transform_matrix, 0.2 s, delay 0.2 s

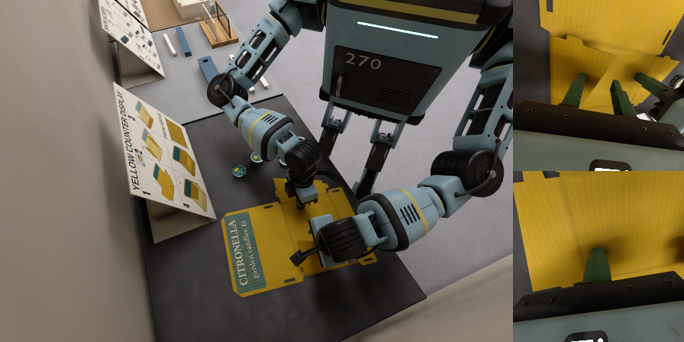R 421 -80 795, 10 10 -99, 70 70 14, 0. L 526 -1 839, -26 -22 -94, -72 -61 34, 42. Base. Camera 819 4 1551, -50 -29 -82, -44 90 -4
right matrix: -0.711 0.696 0.104 0.421 0.704 0.703 0.101 -0.080 -0.003 0.144 -0.990 0.795; gripper: 0.000
left matrix: 0.645 -0.718 -0.261 0.526 -0.764 -0.606 -0.223 -0.001 0.002 0.343 -0.939 0.839; gripper: 0.042
base: 0.000 0.000 0.000

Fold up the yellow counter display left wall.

right matrix: -0.711 0.696 0.102 0.422 0.703 0.703 0.105 -0.079 0.001 0.146 -0.989 0.787
left matrix: 0.646 -0.717 -0.263 0.533 -0.764 -0.606 -0.224 0.004 0.001 0.346 -0.938 0.808
